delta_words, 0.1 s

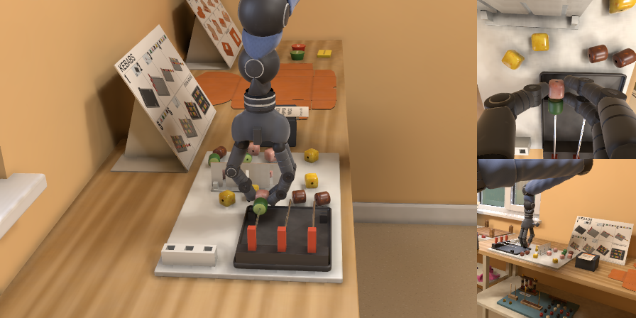R 23 586 1167, 0 100 0, 99 0 -16, 21, tips 0 -22 176, 15 21 178, -15 21 178. Base. Camera 651, -2 40 92, 100 4 0

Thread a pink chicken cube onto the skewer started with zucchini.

R left 1 up 1 near 6 close 14t500513495i500488496m500489496
